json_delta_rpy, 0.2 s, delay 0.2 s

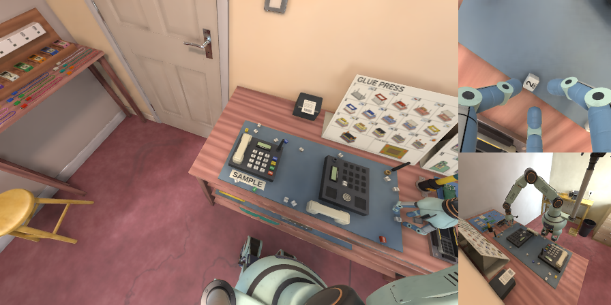R 368 -345 847, 0 1 -100, 99 17 0, 34, tips 0 -25 146, 21 13 146, -22 12 147. Base. Camera 33 235 1508, 44 18 -88, 38 -92 0

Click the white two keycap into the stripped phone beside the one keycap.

{"arm": {"position": {"x": 0.3, "y": 0.6, "z": 0.0}}}
